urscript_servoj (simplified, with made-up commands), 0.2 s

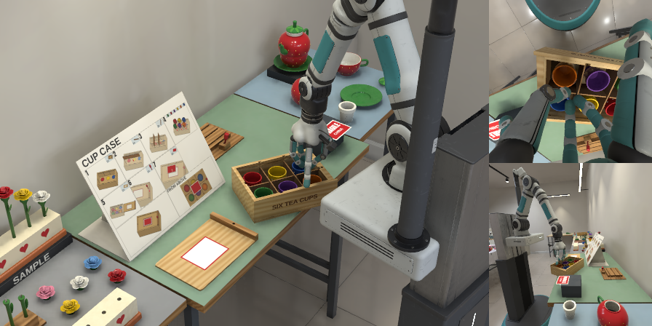R joints 12 25 131 5 22 -40, 449 -74 117, 4 3 -100, 92 38 5, 9, tips 0 -13 147, 113 -37 129, 8 10 146, -8 10 147, -112 -37 130. Torso joints 753. Base. Camera -714 1315 1435, 58 -57 -59, -70 -71 -1
servoj([0.2114, 0.4424, 2.2808, 0.0906, 0.3853, -0.6903])
rq_move(240)
set_thumb([0.000, -0.013, 0.147])
set_index([0.113, -0.037, 0.129])
set_middle([0.008, 0.010, 0.146])
set_ring([-0.008, 0.010, 0.147])
set_little([-0.112, -0.037, 0.130])
set_torso([0.753])
set_base([0.000, 0.000, 0.0000])

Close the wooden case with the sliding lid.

servoj([0.1860, 0.4379, 2.2787, 0.0699, 0.3924, -0.5890])
rq_move(235)
set_thumb([0.000, -0.016, 0.146])
set_middle([0.009, 0.013, 0.146])
set_ring([-0.009, 0.012, 0.146])
set_little([-0.113, -0.037, 0.129])
set_base([0.000, 0.000, 0.0001])
